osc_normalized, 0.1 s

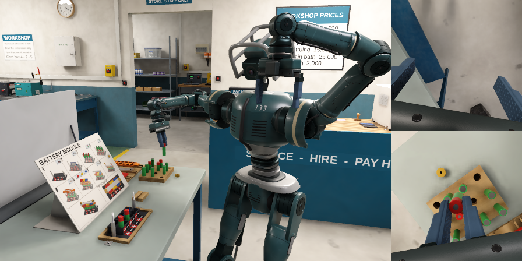R 196 -474 182, -6 25 -97, 98 21 0, 17. L 329 255 494, 0 0 -100, 0 100 0, 110. Base. Camera 1078 711 610, -67 -71 -23, -73 68 1

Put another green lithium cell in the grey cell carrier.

[0.129, 0.085, 0.000, -0.002, -0.011, -0.092, 1.00, 0.000, 0.000, 0.000, 0.000, 0.000, 0.000, -1.00, 0.000, 0.000, 0.000]
